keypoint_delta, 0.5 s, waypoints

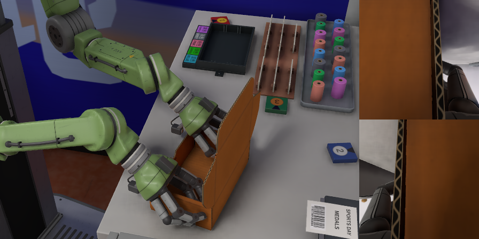R 32 771 648, 74 58 -34, 43 -1 90, 4, tips 18 -14 143, 18 6 140, -18 5 143, -18 -14 143. L 120 770 832, 73 58 -35, 43 0 90, 4, tips 18 13 142, 18 -7 140, -18 -7 144, -18 13 143. Base. Camera 805, 0 63 77, 100 1 0

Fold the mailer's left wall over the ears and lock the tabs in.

R498503499504496503500496494t500511495i500488494m500467474r500527486 L500503502499498497503498505t500490496i500514494m500531479r500474486 B499500500
